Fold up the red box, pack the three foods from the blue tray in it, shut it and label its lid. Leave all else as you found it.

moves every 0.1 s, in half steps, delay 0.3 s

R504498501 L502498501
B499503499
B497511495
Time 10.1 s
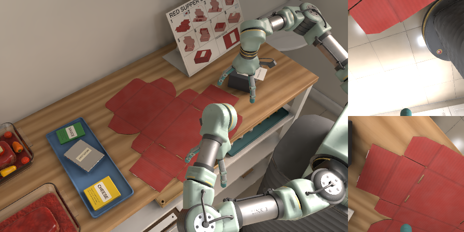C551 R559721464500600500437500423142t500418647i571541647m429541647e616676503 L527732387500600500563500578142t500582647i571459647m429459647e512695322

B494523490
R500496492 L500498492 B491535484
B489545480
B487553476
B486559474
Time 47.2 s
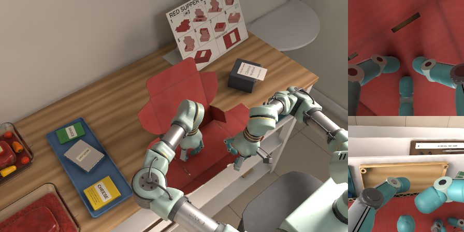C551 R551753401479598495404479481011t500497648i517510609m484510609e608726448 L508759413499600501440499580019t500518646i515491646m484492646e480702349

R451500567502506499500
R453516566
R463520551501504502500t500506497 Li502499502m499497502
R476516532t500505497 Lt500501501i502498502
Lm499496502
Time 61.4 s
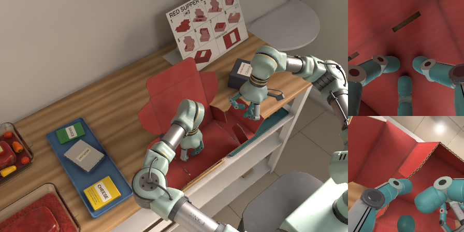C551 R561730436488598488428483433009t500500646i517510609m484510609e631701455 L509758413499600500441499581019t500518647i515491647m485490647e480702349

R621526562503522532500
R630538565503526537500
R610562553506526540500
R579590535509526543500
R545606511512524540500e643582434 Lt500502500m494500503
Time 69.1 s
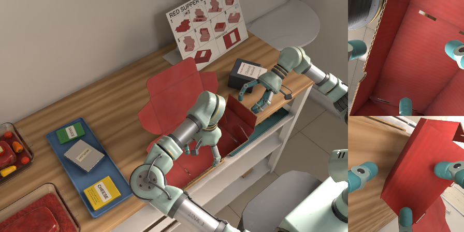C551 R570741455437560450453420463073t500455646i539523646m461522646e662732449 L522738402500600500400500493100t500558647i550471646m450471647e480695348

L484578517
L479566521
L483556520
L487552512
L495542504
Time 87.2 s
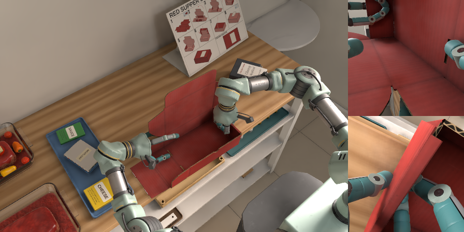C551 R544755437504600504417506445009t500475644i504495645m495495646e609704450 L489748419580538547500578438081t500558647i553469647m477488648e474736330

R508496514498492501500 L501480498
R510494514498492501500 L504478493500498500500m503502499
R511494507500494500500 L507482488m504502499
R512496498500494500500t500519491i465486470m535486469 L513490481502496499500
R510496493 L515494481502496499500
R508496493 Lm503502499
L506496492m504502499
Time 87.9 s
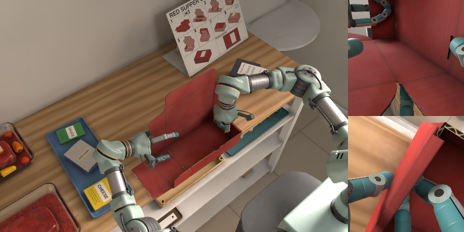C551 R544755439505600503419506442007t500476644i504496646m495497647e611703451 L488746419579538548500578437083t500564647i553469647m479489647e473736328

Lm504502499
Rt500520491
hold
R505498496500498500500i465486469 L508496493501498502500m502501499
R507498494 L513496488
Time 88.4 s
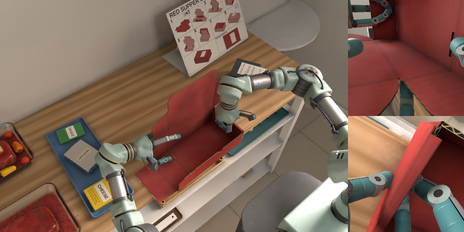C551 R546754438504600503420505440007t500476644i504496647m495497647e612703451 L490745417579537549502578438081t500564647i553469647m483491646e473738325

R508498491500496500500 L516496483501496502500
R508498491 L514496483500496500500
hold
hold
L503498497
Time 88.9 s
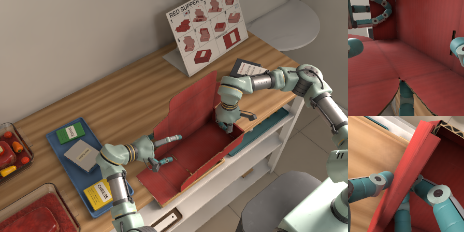C551 R546755437504600503421505439007t500477644i504496647m495497647e612703451 L491745415578538550502579438080t500564647i553469647m484492645e473739323

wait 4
R504498499 L504496499
R506498498 L506496498
L506494498
hold
hold
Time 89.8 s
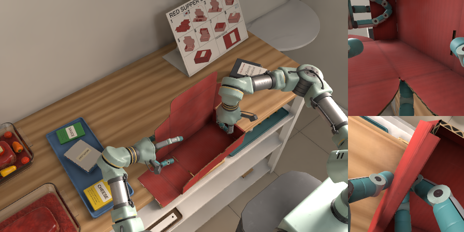C551 R547755437504600503421505439007t500477644i504496647m495497647e612703451 L492745414577538551503578438080t500564647i553469647m484492645e473741320

hold
Rt500518492i468486473m532486473 Lt500492500i491505500m493496501
R502496499501498502500t500508497i484494490m516493490 Lt500496500i498501500m456473499
Rt500499500i500501500m500501500 Lt500500499i502499500m459475500
R501496502t500499500i501501500m499501500 Lt500503500m473483499
R501498502498498501500t500498499i502501499m498501499 Lm492495499
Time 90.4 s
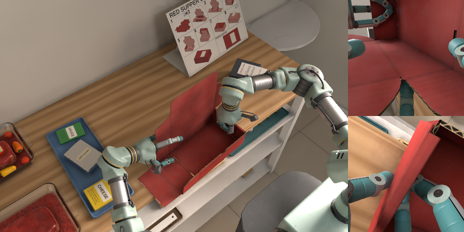C551 R547755437504600503421505439007t500476644i504496647m495497647e613703451 L492745414577538551503578438077t500560647i550471647m480490646e472741320

R501498502498498501500t500497500i503501499m498501499
R500498500t500489501i511508500m489508499 Lm501500500
R500496500499498502500t500478502i520515500m480515499
Rt500474502i527520501m473520500
R500496500499498502500t500473501i529521500m471520500
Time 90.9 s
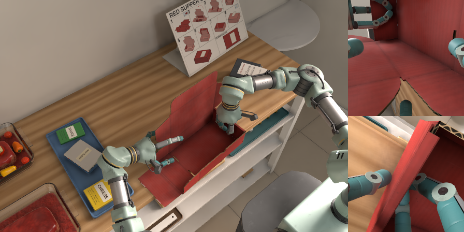C551 R547754437504600502422504437014t500472645i508498646m491499647e613703451 L492745414577538551503578438108t500562647i553469647m446468647e472741320

Rt500479500i527518500m474517500
R500498500501498502500 L499496496
R500498500500498500500t500496499i509506499m492506499 L480490489502496499500
R500498500498496501500t500502500 L456484480502492499500
Rt500505500 L432474462
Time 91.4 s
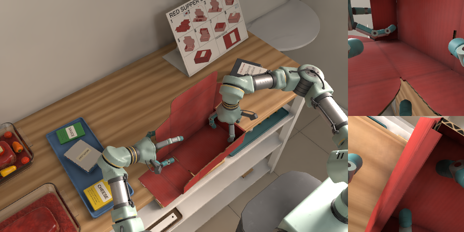C551 R546754437502600502423503436096t500434647i545525648m455525647e613703451 L492745414577538551503578438108t500562647i553469647m446468647e472741320

R500496500499498502500t500506500 L419470445501494504500
R500496500501498502500t500506500 L418470441505496517500
R500496500501498502500t500505500 L419476447509494537500
R500498500 L433484466515494558500
R500498500499498502500 L444492481520492573500
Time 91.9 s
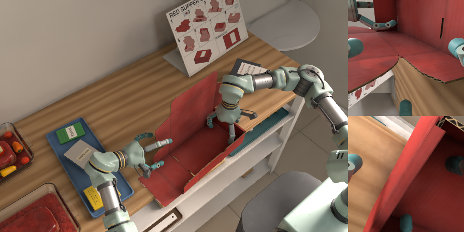C551 R546754438502600501424502435102t500438647i550529647m450529646e613703451 L481741408575538555505579439108t500562647i553469647m446468647e470737316

L454500493522492581500
R501496502499498502500 L457502496523490585500
L458502498524490587500
R500496500498498501500 L460504498523490583500
R499498498 L472502498516494560500
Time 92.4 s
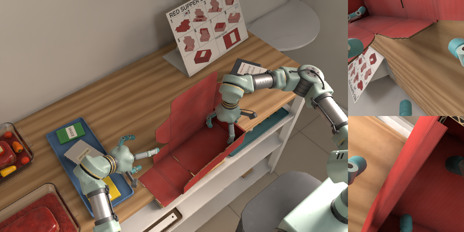C551 R545754438500600501425501434100t500442647i550529647m450529646e613704451 L466740403551558564472581449108t500562647i553469647m446468647e466730306

R498500499
R497502497
R497502497
R497502497
R497500497
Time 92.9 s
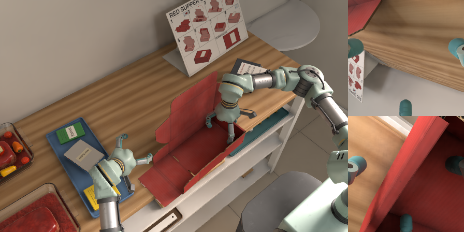C551 R544754438500600500426500433100t500442647i550529647m450529646e613704451 L459742402519565573441567456108t500562647i553469647m446468647e466729296

R497500497 L504496499
R497502497
R499514498
R502526499
R502536499
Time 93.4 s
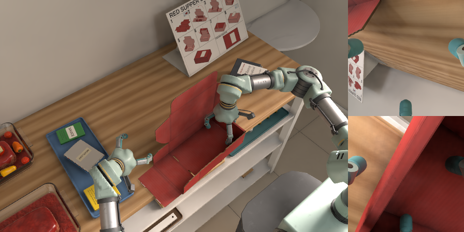C551 R543755437500600500426500433100t500442647i550529647m450529646e612704451 L459742403519565573441567456108t500562647i553469647m446468647e466729296

R502536499
R502526499
hold
Rm500501501
hold
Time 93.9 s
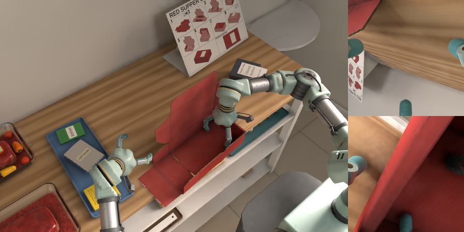C551 R542759437499600499426499433100t500442647i551528646m450528646e612707451 L459742402519565573441567456108t500562647i553469647m446468647e466729296

Ri499501502
Ri499502502m499501502
Ri498502502
Rm499502502
R504522499 L501498502
hold
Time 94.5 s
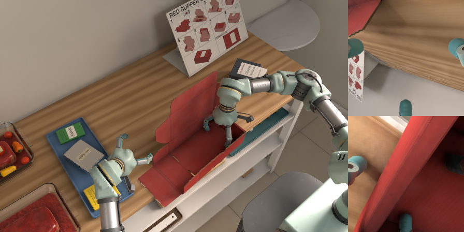C551 R542759437498600499426498433099t500442647i551528646m450528646e612708451 L459742402519565573441567456108t500562647i553469647m446468647e466729297

Rm498502501
hold
Ri498503502
Ri497503502m498503501
hold
Lt500495502i498501501m502502501
Rm497503501 Lt500473506i491504505m514509505
Lt500449504i474512509m524515508
Lt500431493i464517507m530518508
L501498502t500434479i466516502m524515504
Ri497503501m497503500 Lt500456478i481509500
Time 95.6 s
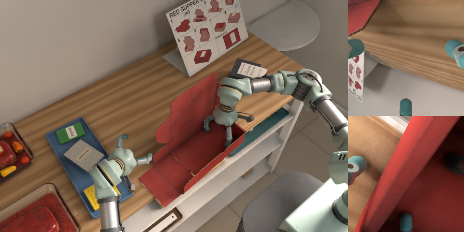C551 R543759437498600498426498433100t500442647i551529647m450529647e612708451 L459742403519565573441567456098t500553650i551470648m450471648e466729297

Lt500481488m506504500
Lt500497498i497502499m503501499
Lt500506504i496504492m511506491
Lt500518510i497505476m507504476
Lt500525512i503502460m504501460
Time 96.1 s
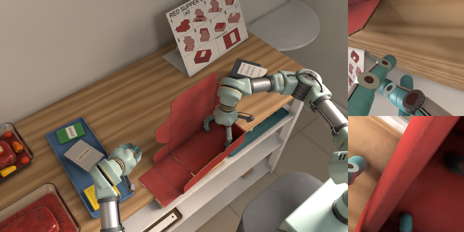C551 R543759437498600498426498433100t500442647i550529647m450529647e612708451 L459742403519565573441567456033t500470633i515486656m479489656e466729297

Lt500523509i507499466m494496462
Lt500519509m496495478
Lt500511505i502498489m497496492
Ri498504500 Li502498495m497498497
Li502499497m498499497
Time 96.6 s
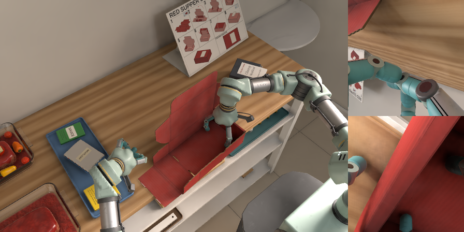C551 R543759437498600498426498433100t500442647i550529647m450529646e612708451 L459742403519565573441567456015t500482638i514494627m487496628e466729297

L516510512495498510500
L543534533483496528500
Rm497503501 L568548544479496535500
Ri497504501 L577548540484496530500
L572540524
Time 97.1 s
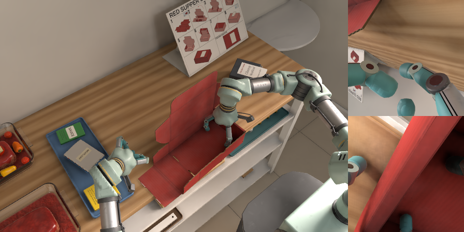C551 R543759437498600499426498433100t500442647i551529646m450529646e612708451 L459742403518566573440566455010t500500647i516491608m483491609e466729297

Ri497503502 L569534513
R501522498 L559528495504510493500
L547520475514528477500
L540510459521540466500
L541504450523542464500
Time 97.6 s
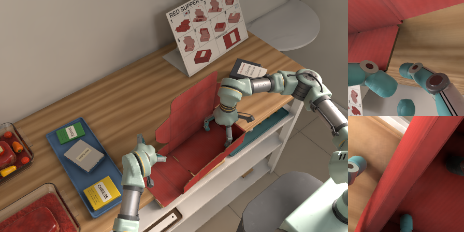C551 R543759437498600499426498433100t500442647i550530646m450529646e612708451 L472751409504574567431551448010t500500647i517491608m483491609e466731304

L558500456517532472500
L574500469509520483500
Rm497503501 L586498489e510526497
L590498508t500500499
L584498531497502503500
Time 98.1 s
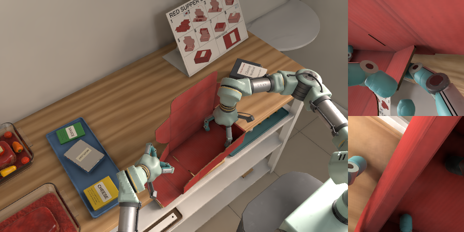C551 R543759437498600498426498433100t500442647i550529647m450529646e612708451 L483754402533563570433568470010t500500647i517491608m483491609e468738294

L575496548493500511500t500499499
L559496557487502527500
L543494554476502547500
Ri498503501 L530494545468504562500
L520492538465502571500
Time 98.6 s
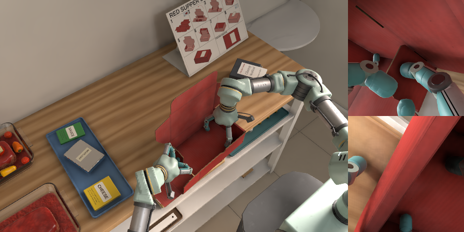C551 R543759437498600498426498433100t500442647i550529647m449529647e612708451 L500754404537562569433569473010t500501647i517491608m483491609e470742298

L515492537464502574500
L511492543462500574500
L507494538468500562500
L503494524480500539500
hold
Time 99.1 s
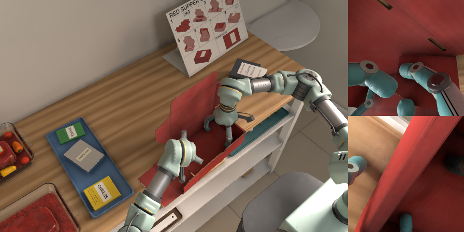C551 R543759437498600498426498433100t500442647i550529647m450529647e612708451 L506754413508584553412531465010t500500646i517491608m483491609e469726323

Rm497502501 L498498501497500505500
Lt500500501
hold
Ri498502501
hold
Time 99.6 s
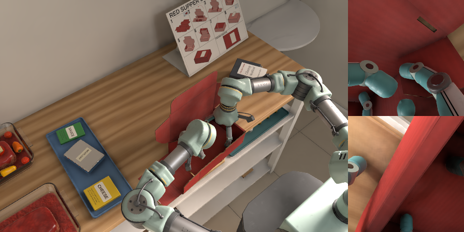C551 R543759437498600498426497433100t500442647i550530646m450530647e612708451 L506753417483590541407500463010t500500646i517491608m483491609e473712339

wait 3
Rm497502500
hold
hold
Lt500501499
Ri499501502
hold
Rm498501501
hold
